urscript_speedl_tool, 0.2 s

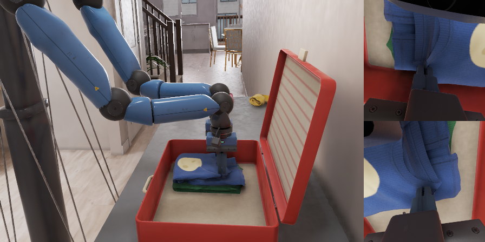R 110 505 969, 0 100 0, 99 0 -12, 3. L 115 506 1102, -1 100 0, -99 0 12, 4. Base. Camera 574, -1 32 95, 100 4 0

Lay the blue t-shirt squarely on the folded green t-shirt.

speedl(in_tool([-0.010, 0.019, -0.009, 0.00, 0.00, 0.00]), a=5) # right
rq_move(254) # right
speedl(in_tool([0.010, -0.018, -0.014, 0.06, -0.02, 0.00]), a=5) # left
rq_move(250) # left
set_base([0.000, 0.000, 0.00])
